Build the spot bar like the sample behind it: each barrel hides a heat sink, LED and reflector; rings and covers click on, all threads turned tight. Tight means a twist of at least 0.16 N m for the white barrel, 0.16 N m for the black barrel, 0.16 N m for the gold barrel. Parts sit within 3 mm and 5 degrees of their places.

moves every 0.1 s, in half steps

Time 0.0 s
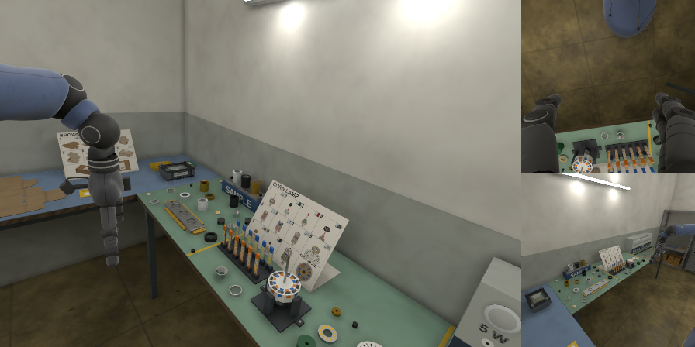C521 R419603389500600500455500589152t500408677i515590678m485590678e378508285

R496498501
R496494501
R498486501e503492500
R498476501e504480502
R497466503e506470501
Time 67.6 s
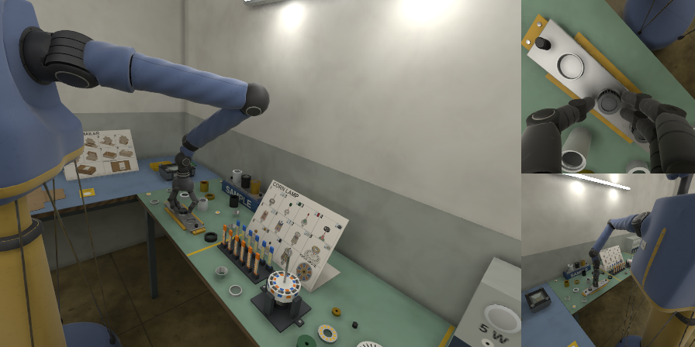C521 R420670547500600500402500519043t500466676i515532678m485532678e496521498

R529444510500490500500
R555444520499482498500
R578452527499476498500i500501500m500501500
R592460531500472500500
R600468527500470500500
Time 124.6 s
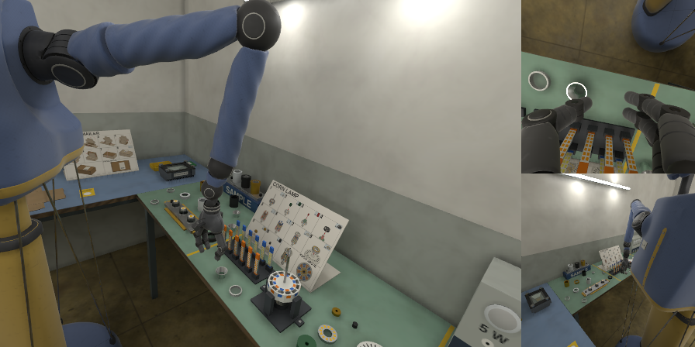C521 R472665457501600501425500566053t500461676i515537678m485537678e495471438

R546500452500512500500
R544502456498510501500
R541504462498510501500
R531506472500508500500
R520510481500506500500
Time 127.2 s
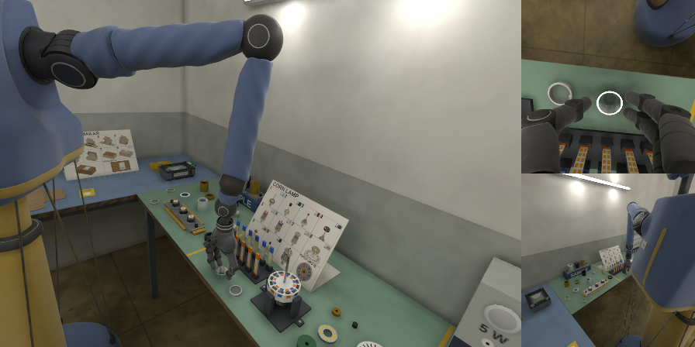C521 R483675446500600500432500573054t500460676i515537678m485538678e498478447

hold
hold
hold
hold
Rt500504500i500496500m500496500
hold
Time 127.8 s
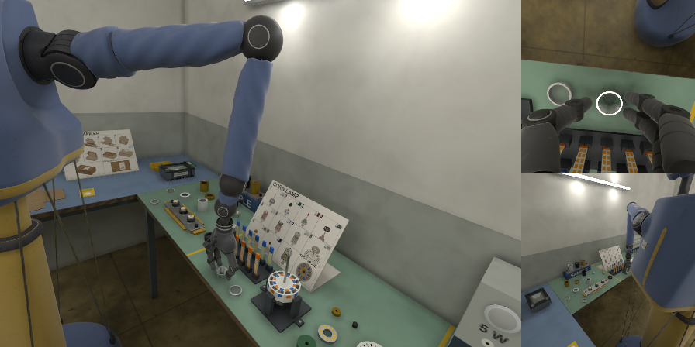C521 R483675446500600500432500573051t500462676i515536678m485536678e498478447

Rt500504500i500496500m500496500
Rt500504500i500496500m500496500
Rt500504500i500496500m500496500
Rt500504500i500496500m500496500
Rt500504500i500496500m500496500
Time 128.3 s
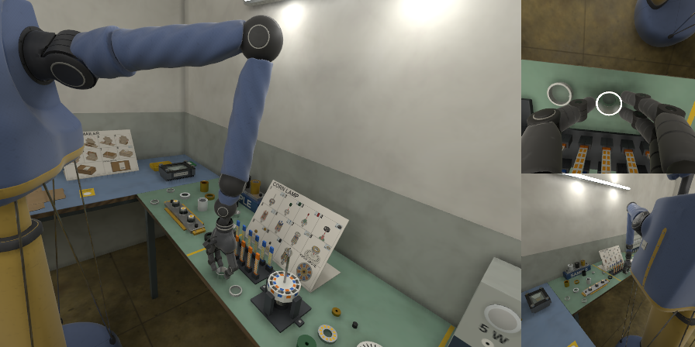C521 R483675446500600500432500573039t500468676i515530678m485530678e498478447

Rt500504500i500496500m500496500
Rt500499500i500501500m500496500
Rt500502500i500499500m500499500
Rt500504499i500498499
Rt500504499
Ri500498500m500498500
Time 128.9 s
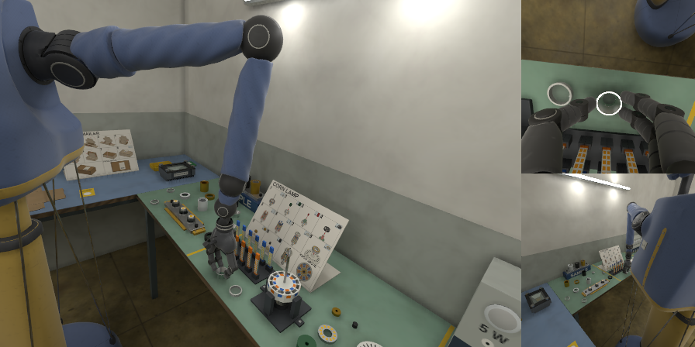C521 R483675446500600500432500573038t500469676i515529678m485529678e498478447

hold
hold
R494486505m500498499
R490474513500498500500
R477470535500492500500
R461474557500486500500
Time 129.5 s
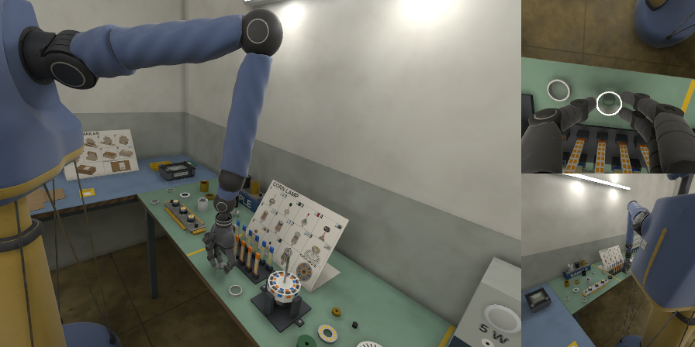C521 R481671450500600500430500571037t500469676i515529678m485529678e497474445

R452476577499482498500i500497499
R445476588499480498500e502504506
R441476592500480500500e503510507
R442478593501480502500e506512513
R442478591500480500500e507520518
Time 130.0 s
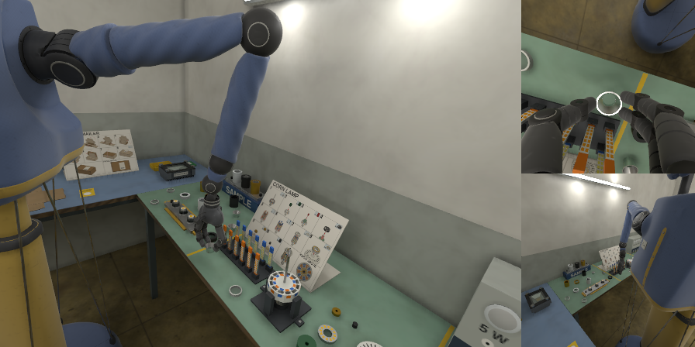C521 R466665473500600500418500557037t500469676i515529678m485529678e497474447

R442478591500480500500m500497500e508526522
R442478591500480500500e509530526
R442480591498480501500t500504499e511534532
R442478591500480500500e509542534
R442478591500480500500e510544538
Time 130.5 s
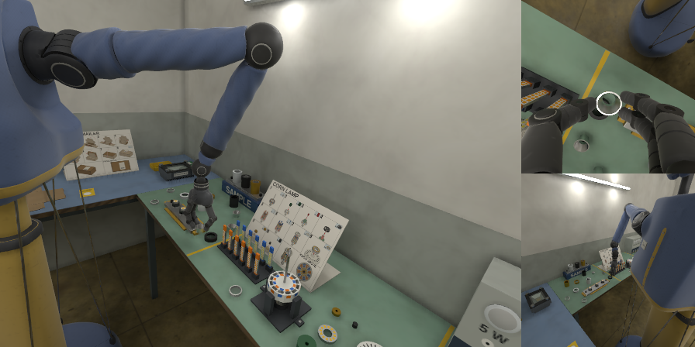C521 R451659497500600500409500541037t500469676i515529678m485529678e499482454

R442480591500480500500e510550544
R442480591500480500500e509554549
R442482591500480500500e507560553
R442482591500480500500
R441488589500478500500
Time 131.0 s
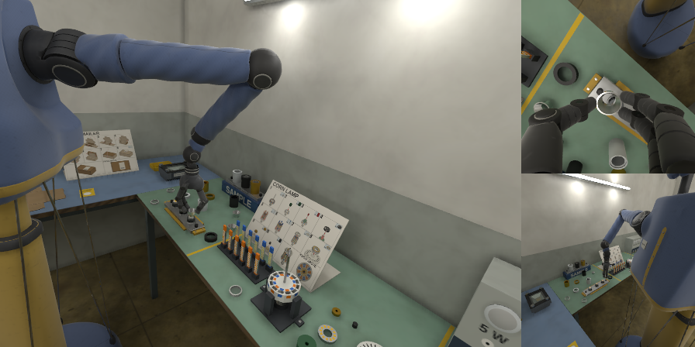C521 R435654522500600500403500523037t500469676i515529678m485529678e501497468

R439490590500478500500
R441494592500480500500
R442496591499480498500
R441500589499480498500
R441504589502480499500
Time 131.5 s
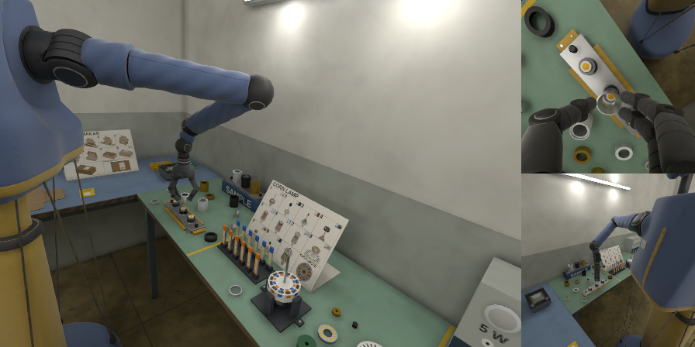C521 R420653547500600499400500503037t500469676i515529678m485529678e498516491

R443508585502480499500
R448512578502482499500
R456512567500484500500
R465510552500488500500
R475508539502492499500
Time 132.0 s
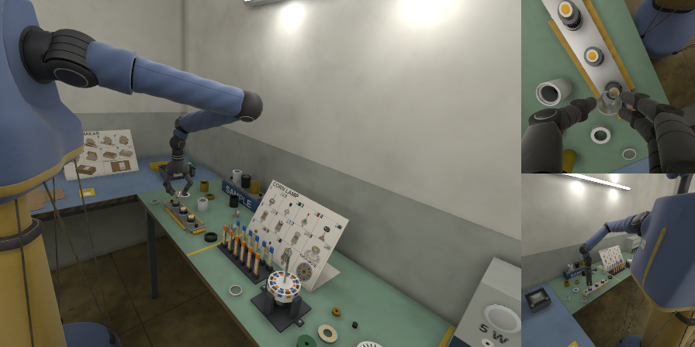C521 R407657567500600499401500488037t500469676i515529678m485529678e491531511

R480508526502494499500
R489508514
R491508505500498500500e499500508
R497504500
hold
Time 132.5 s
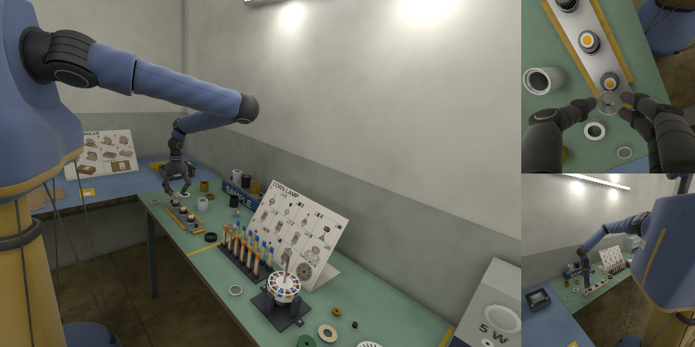C521 R404659571500600500401500484037t500469676i515529678m485529678e488533516

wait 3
R497498497
hold
R499496496
R499496496
hold
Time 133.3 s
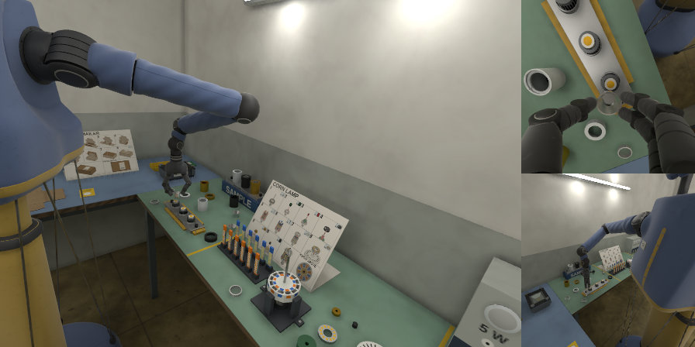C521 R404659571500600500401500484037t500469676i515529678m485529678e488533516

hold
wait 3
R498498488
R498498478
R500498472
R499500473
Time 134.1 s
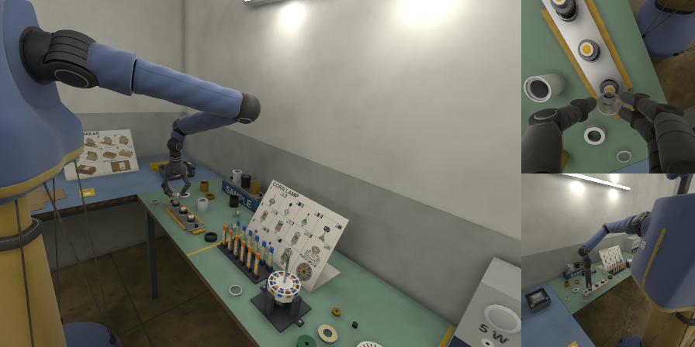C521 R405660566500600500401500484037t500469676i515529678m485529678e489533514

R499502480
R499506486
R498508491
R499510496
R499510498
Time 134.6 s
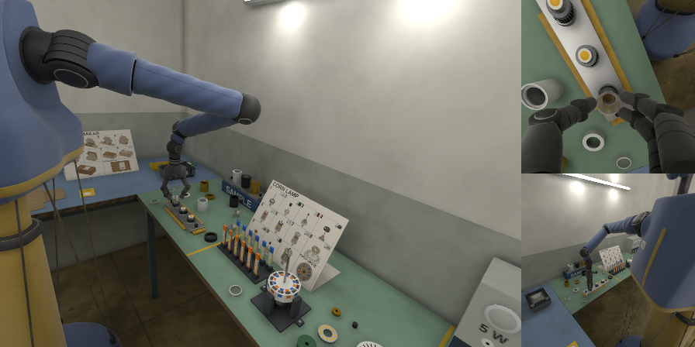C521 R405662564500600499401500484037t500469676i515529678m485529678e490533513

R499506498
hold
R499498498
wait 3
Rt500502500i500499500m500498499
Rt500499500i500499500m500499500
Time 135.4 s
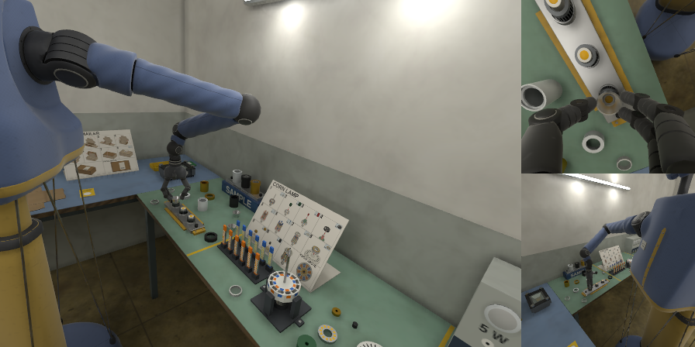C521 R405663564500600500401500484037t500469676i515529678m485529678e490534513

Rt500498500i500502500m500502500
Rt500497500i500503500m500503500
Rt500497500i500505500m500505500
Rm500505500
Rt500498500i500503500
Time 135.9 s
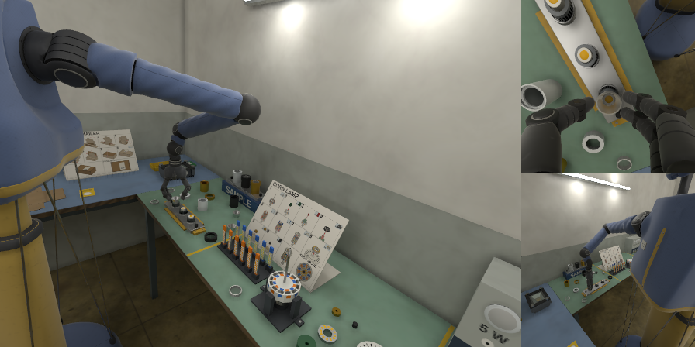C521 R405663564500600500401500484046t500465676i515533678m485533678e490533513

hold
hold
hold
R500480497t500496500i500503500m500503500
R510462497500502500500
R536456494500508500500
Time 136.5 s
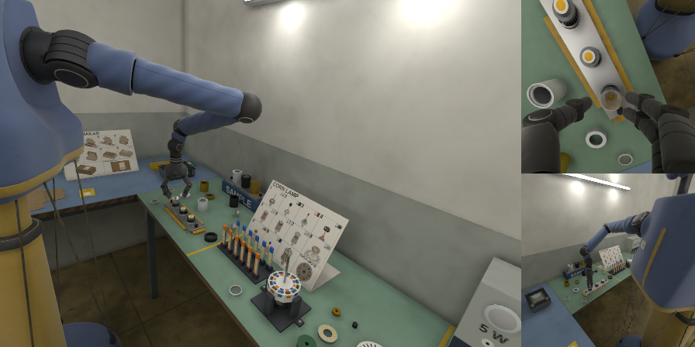C521 R407658564500600500401500486054t500461676i515537678m485537678e491531511

R562460491500514500500t500499500
R585470490500520500500i500501500
R598482490500522500500
R602492489500522500500
R602498492502522499500
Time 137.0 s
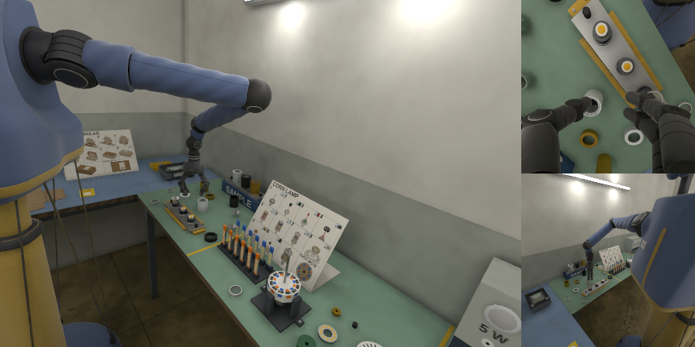C521 R432654562500600499400500504055t500461676i515538678m485538678e497518494

R601502491502524499500
R602504489500524500500
R602508489500522500500
R601512488502522499500
R599518489502522499500
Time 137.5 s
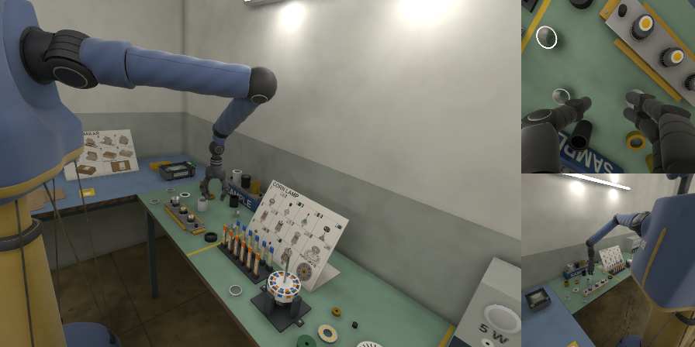C521 R460657560500600500403500526055t500461676i515538678m485538678e500508482

R599520489502522499500
R592524490502520499500
R583524492502518499500
R568522491502516499500
R553518493502512499500
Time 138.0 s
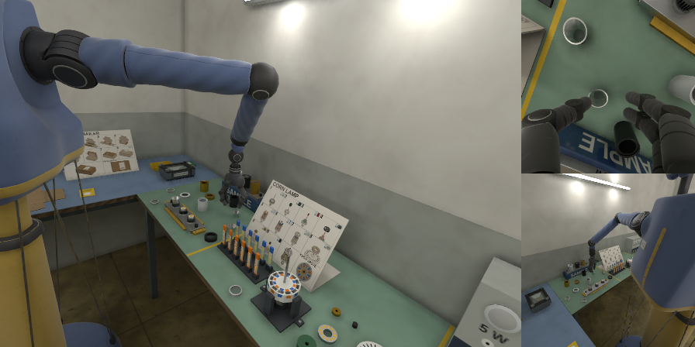C521 R483664559499600500409499542055t500461676i515538678m485538678e501505478

R537516495499508498500
R525514495500506497500
R510512497502504499500
R503510497
hold
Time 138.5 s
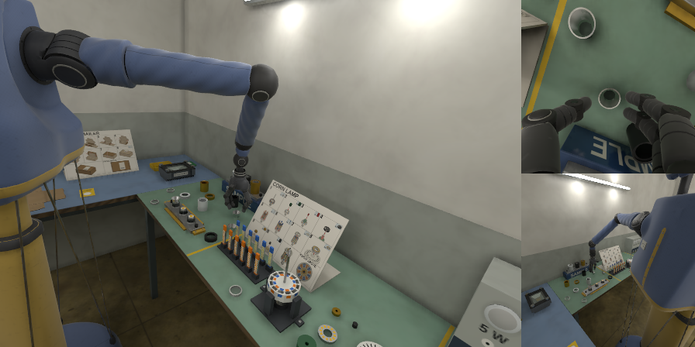C521 R488669558500600500411500546055t500461676i515538678m485538678e501506479

hold
hold
hold
hold
R497496500
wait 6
R497506497
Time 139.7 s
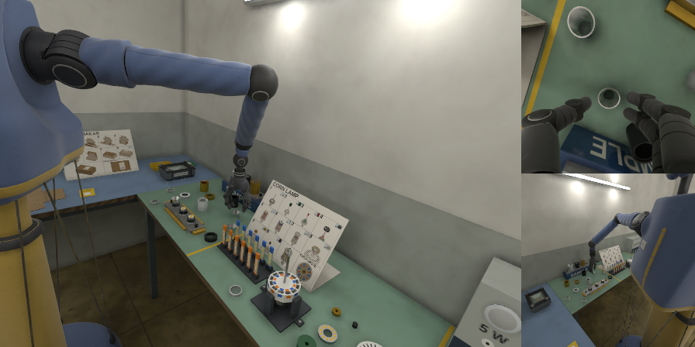C521 R488669558500600500411500546055t500461676i515538678m485538678e501506479

R497516497
R497520497
R499518496
R497514497
R499508498
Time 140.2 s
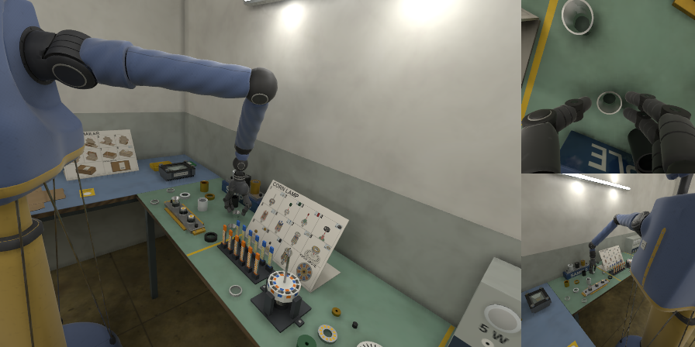C521 R488674558500600500411500546055t500461676i515538678m485538678e500509481

R499502498
hold
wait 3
Rt500505500i500495500m500495500
hold
Rt500505500i500495500m500495500
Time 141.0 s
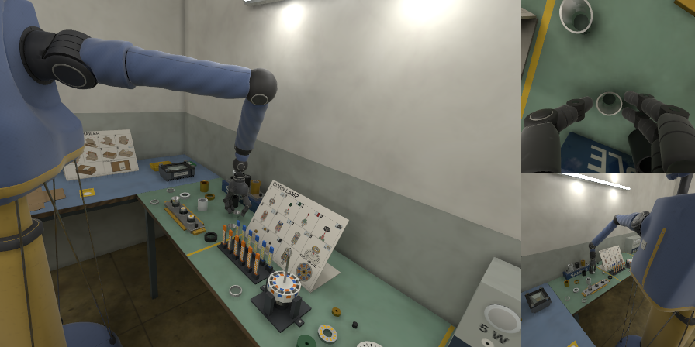C521 R488675558500600500411500546048t500464677i515535678m485534678e500509481

Rt500505500i500495500m500495500
Rt500505500i500495500m500495500
Rt500505500i500495500m500495500
Rt500505500i500495500m500495500
Rt500499500i500499500m500499500
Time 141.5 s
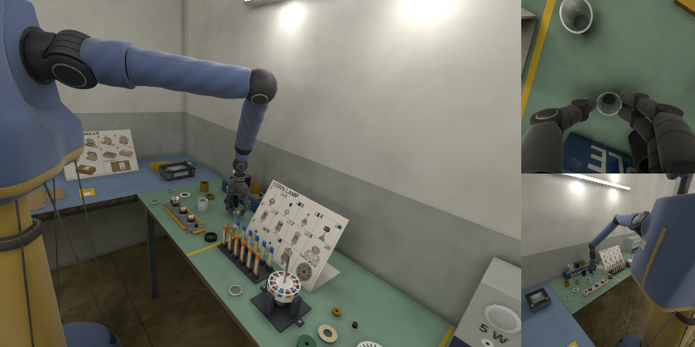C521 R488674558500600500411500546036t500470677i515528678m485528679e500509481

Rt500503499i500498499m500498499
Rt500504499m500497499
Rt500505499i500497499
hold
Rm500497499
hold
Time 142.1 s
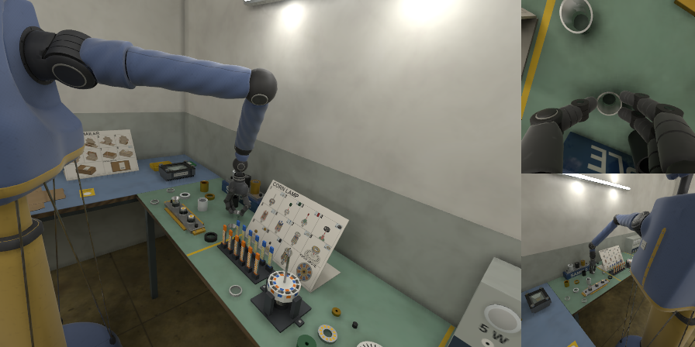C521 R488674558500600500411500546036t500470677i515528678m485528678e500509481

hold
R493482498
R482468497500498500500
R458458496
R431456494500496500500
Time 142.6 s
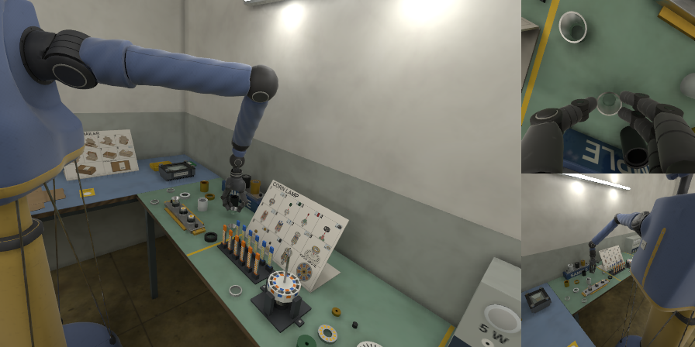C521 R482668558500600500410500545036t500470677i515528678m485528678e501507479

R410454493500494500500
R401454493500494500500
R396456492498494501500
R393460492498494501500
R393466492498494501500
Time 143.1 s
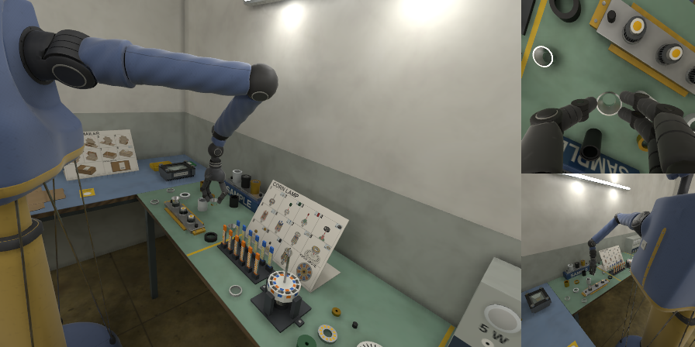C521 R454657556500600500408500539036t500470677i515528678m485528678e501506479

R393472492500492500500
R393486492500492500500
R396496492498494501500
R411504492498496501500e493536545
R431510494500496500500
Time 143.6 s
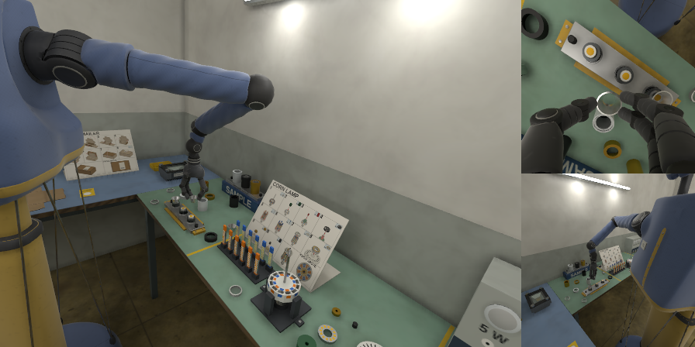C521 R430655554501600500406500534035t500470677i515528678m485528678e499514488

R441512497
R457512494498498501500
R479512494498498501500
R492510496
R497506497
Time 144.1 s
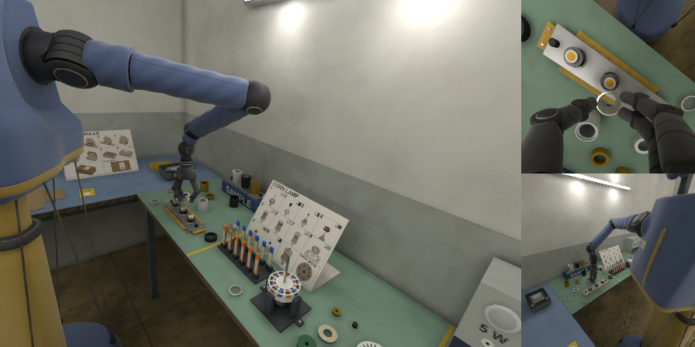C521 R422659553500600500405500532035t500470677i515528678m485528678e497520495

R499500498
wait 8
R497498497
hold
hold
hold
R496498488
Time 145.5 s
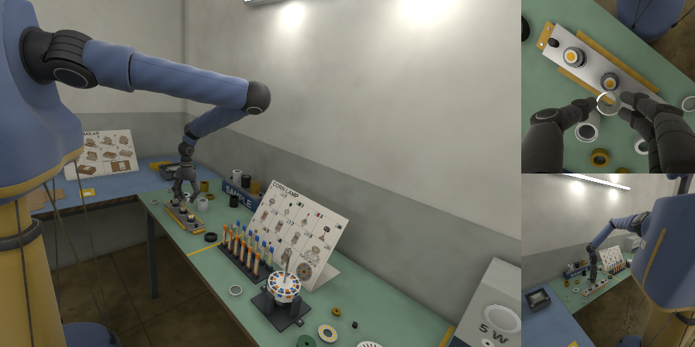C521 R422659553500600500405500532035t500470677i515528678m485528678e497520495

R491498476
R489500470
R487500472
R490504478
R494508487
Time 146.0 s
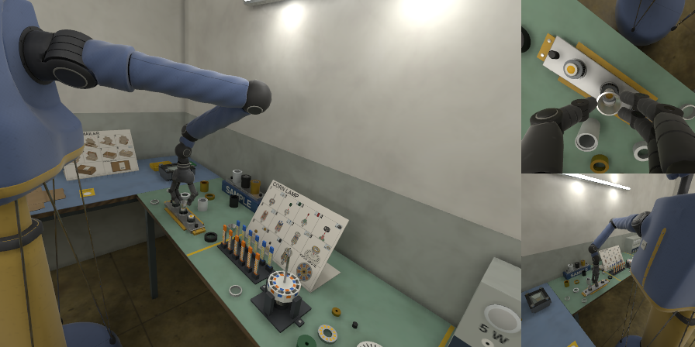C521 R420660547500600500405500532035t500470677i515528678m485528678e498519493

R496510495
R496510498
R497508497
R499506498
R499502498
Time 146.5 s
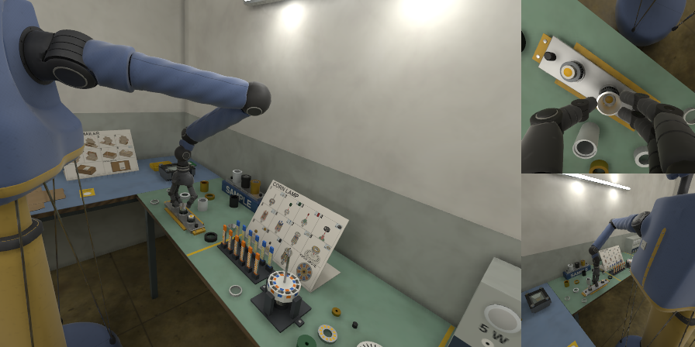C521 R420663547500600500405500532035t500470677i515528678m485528678e497521494

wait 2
Rt500502499i500499500m500499500
Rt500499500i500499500m500499500
Rt500498500i500502500m500502500
Rt500497500i500503500m500503500
Rt500497500i500505500m500504500
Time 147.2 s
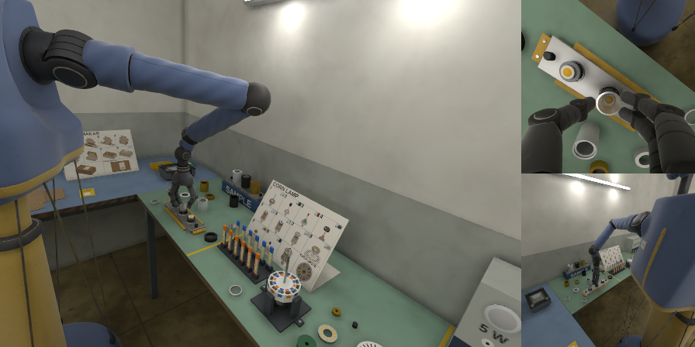C521 R420664546500600500405500532041t500467677i515531678m485530678e497521494

Rt500496500i500505500m500505500
hold
Rt500498500
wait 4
R500480497
R506462495500502500500t500497500i500503500m500504500
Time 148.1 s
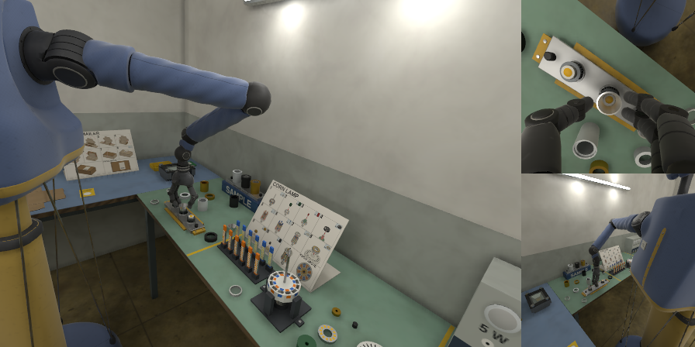C521 R420662546500600500405500532048t500464677i515535678m485535678e497520493

R528454487500506500500
R552458478500510500500m500503500
R576470469500514500500
R589484467500518500500
R595498464500518500500
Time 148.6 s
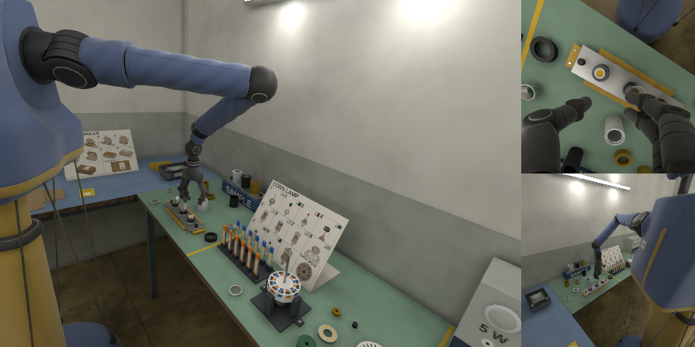C521 R436654541500600500409500542054t500461677i515538678m485538678e501506478

R593508463500518500500
R593514463502518499500
R592518464502518499500e499466454
R590520465500516500500
R590522465500516500500
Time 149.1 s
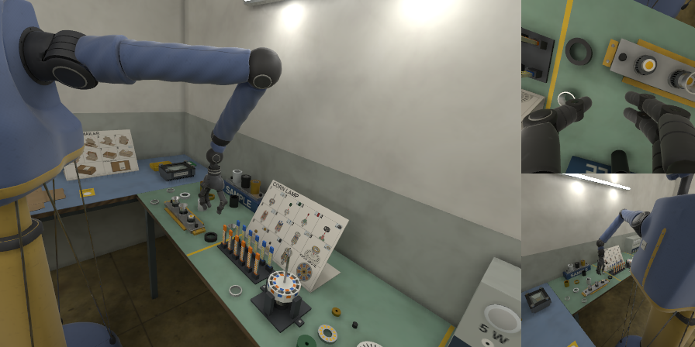C521 R462659532500600500417500557054t500461677i515538678m485538678e501495465

R586522466502516499500
R578522470502516499500
R564518474502512499500
R549514478500510500500
R534512485500506500500
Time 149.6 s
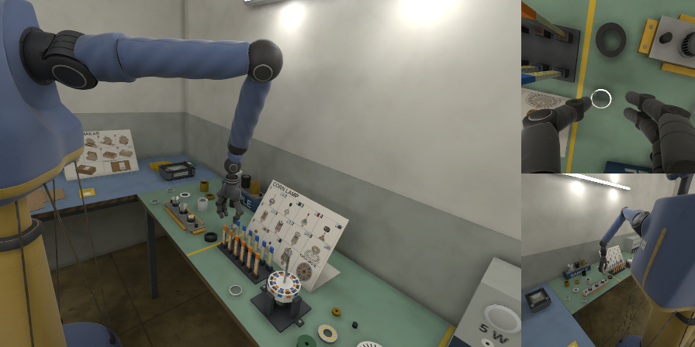C521 R482665525499600500425500567054t500461677i515538678m485538678e501490461

R524512491500504497500
R511512494
R502510496
R497506497500500500500
hold
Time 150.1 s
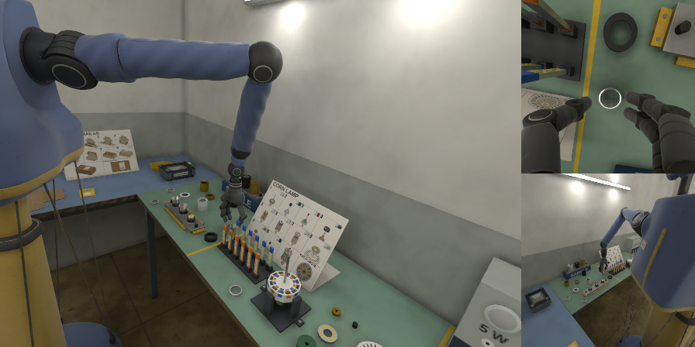C521 R485669524500600500427500568054t500461677i515538678m485538678e501491463

hold
hold
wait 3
R497510500
R497524500
R497526500
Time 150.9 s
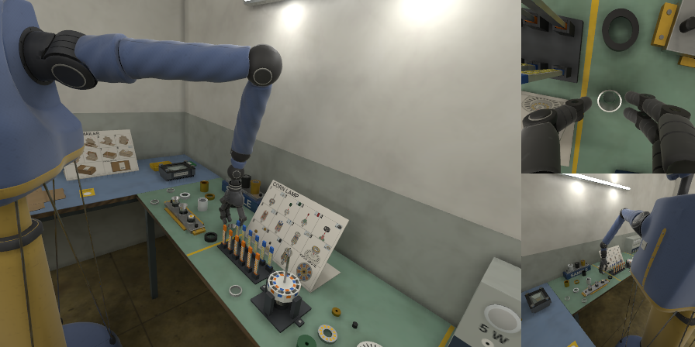C521 R485673524500600500427500568054t500461677i515538678m485538678e501493464

R497518500
hold
hold
R497496497
R499498498
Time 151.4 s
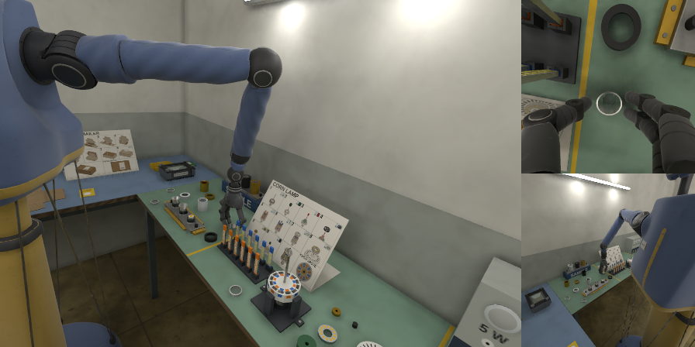C521 R485674524500600500427500568054t500461677i515538678m485538678e501495466

hold
hold
hold
Rt500505500i500495500m500495500
hold
Rt500505500i500495500m500495500
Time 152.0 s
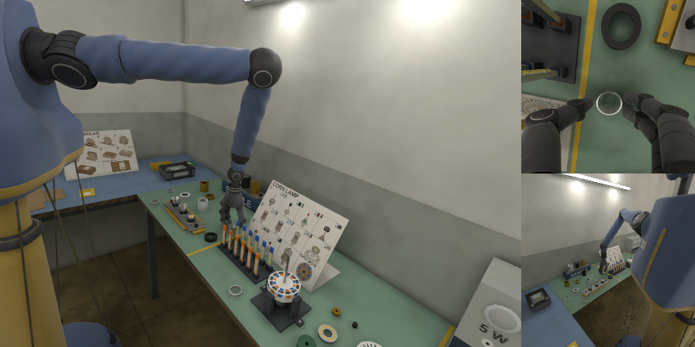C521 R485675524500600500427500568048t500464677i515534678m485535678e501495466

Rt500505500i500495500m500495500
Rt500505500i500495500m500495500
Rt500505500i500495500m500495500
Rt500505500i500495500m500495500
Rt500500499i500500499m500495500
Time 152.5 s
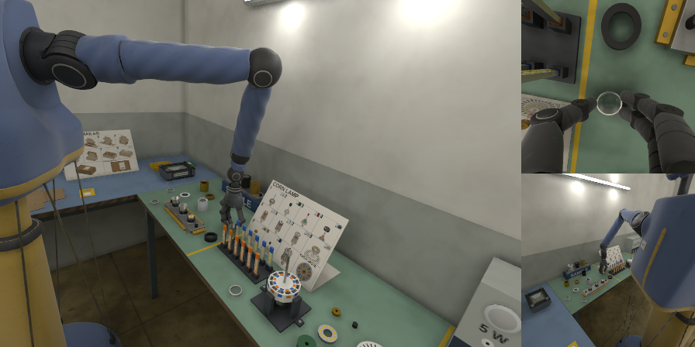C521 R485674524500600500427500568036t500470677i515529678m485529678e501495466

Rt500503499i500498499m500498499
Rt500505498i500497499m500498499
hold
Rt500505499
Rm500497499
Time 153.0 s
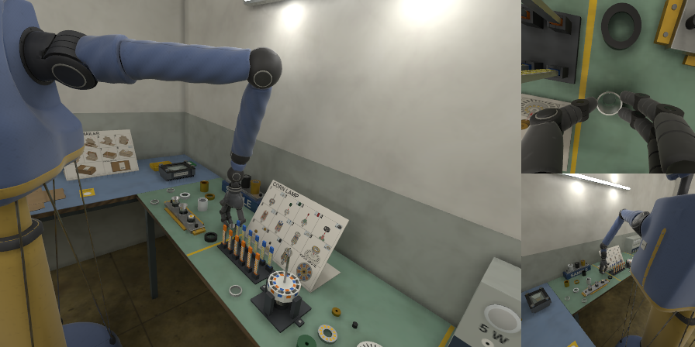C521 R485675524500600500427500568036t500471676i515529678m485528678e501495466

hold
hold
R493484498
R484472500500498500500
R462468507500490500500
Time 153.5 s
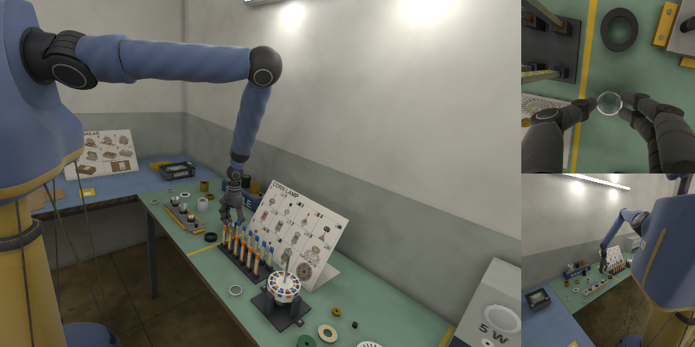C521 R484672524500600500426500568036t500471677i515529678m485528678e501493465

R437470515500484500500
R417470521500480500500e501516504
R406470524500478500500
R401470524500476500500
R401472521500476500500
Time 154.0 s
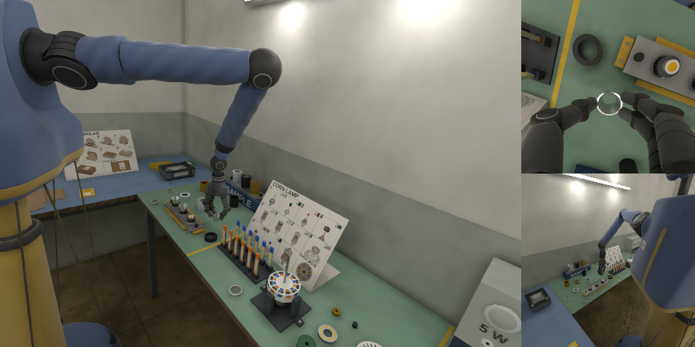C521 R462664530500600500415500553036t500471677i515529678m485528678e501496466

R407474522498478501500
R414476521498480501500
R429480517500482500500
R440486512500484500500
R456490510500490500500
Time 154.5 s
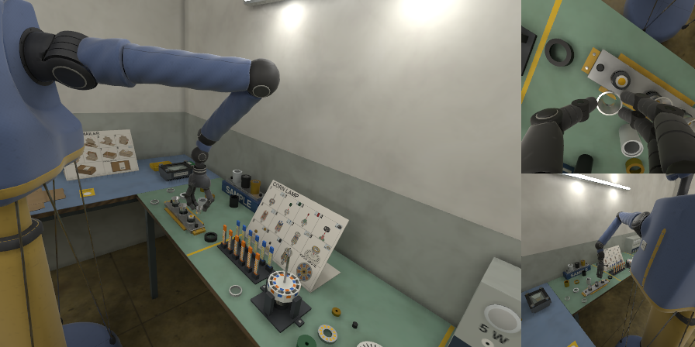C521 R441659535500600500407500536036t500471677i515529678m485528678e501503474

R467494506500492500500
R480498504
R488502502
R494502499
hold
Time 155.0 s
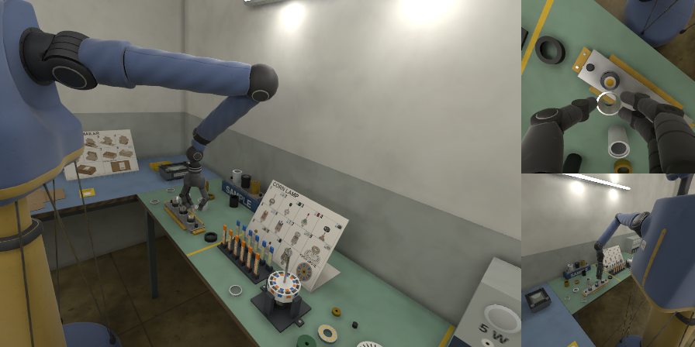C521 R437659536500600500406500533036t500471677i515529678m485528678e501506477

hold
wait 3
R494498487
R490500475
R488500469
R489500470
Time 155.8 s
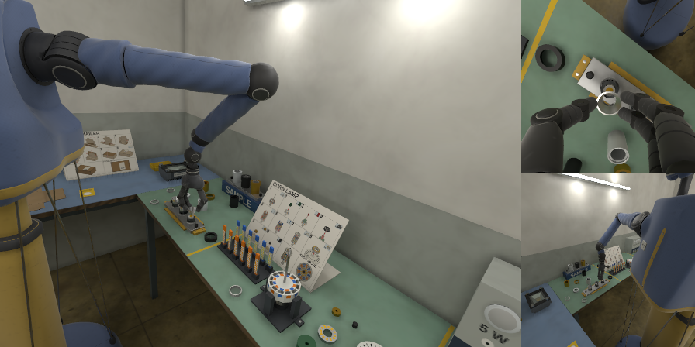C521 R435660531501600500406500533036t500471677i515529678m485528678e501505476

R492504478
R494508487
R497510493
R497512497
R497510500
